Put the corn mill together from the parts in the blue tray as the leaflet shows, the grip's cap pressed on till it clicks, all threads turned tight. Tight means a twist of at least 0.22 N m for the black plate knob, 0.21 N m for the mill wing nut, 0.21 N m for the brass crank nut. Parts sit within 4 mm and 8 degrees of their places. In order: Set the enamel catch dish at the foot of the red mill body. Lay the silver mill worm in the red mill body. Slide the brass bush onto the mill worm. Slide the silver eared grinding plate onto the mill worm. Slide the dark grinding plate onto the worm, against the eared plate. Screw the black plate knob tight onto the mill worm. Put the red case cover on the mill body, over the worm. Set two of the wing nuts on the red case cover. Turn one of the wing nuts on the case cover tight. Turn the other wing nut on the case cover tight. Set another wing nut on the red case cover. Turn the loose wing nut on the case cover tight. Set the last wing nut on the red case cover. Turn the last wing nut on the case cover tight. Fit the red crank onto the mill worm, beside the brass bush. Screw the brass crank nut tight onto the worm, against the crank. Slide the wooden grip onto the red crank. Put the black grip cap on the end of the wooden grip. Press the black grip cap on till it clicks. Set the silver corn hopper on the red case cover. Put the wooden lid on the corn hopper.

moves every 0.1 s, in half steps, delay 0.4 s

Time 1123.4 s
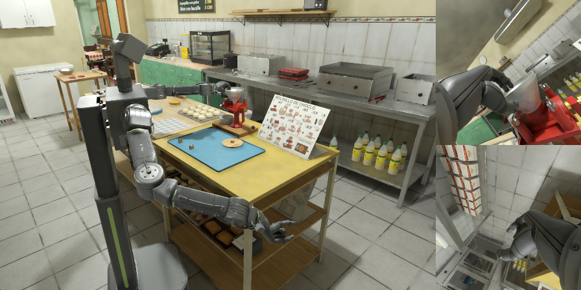C525 R553662428599500517500600501027t512512605i512566606m506537563r492534555l482533550e441624447 L513620713549569553456572446030t513482604i520439605m505439605r491466555l482467550e405611687

L497512425453508499500
L499526423450510499500
L500552424450510499500
L499576426451510498500
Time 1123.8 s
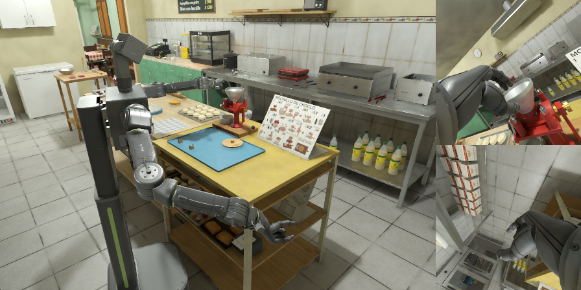C525 R553662428599500517500600501027t512512605i512566606m506537563r492534555l482533550e441624447 L512615704551576540455563437037t513485604i520436605m505436605r491466555l482467550e405608688

L498598430456508499500e496532495
L498614438458508498500
L498624443462506501500
L499630446463506499500
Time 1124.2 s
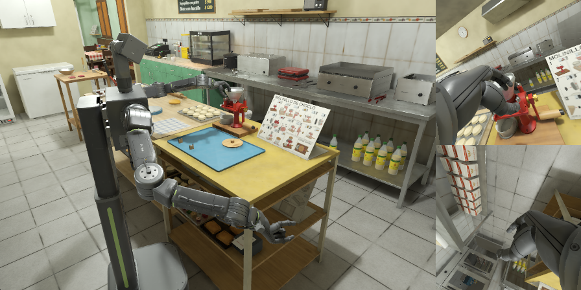C525 R553662428599500517500600501027t512512605i512566606m506537563r492534555l482533550e441624447 L512619690553583515452544424037t513485604i520436605m505436605r491466555l482467550e406610687

L497630448466506499500
L497630448466506499500e497550485
L497620452468506498500
L497606458473506499500
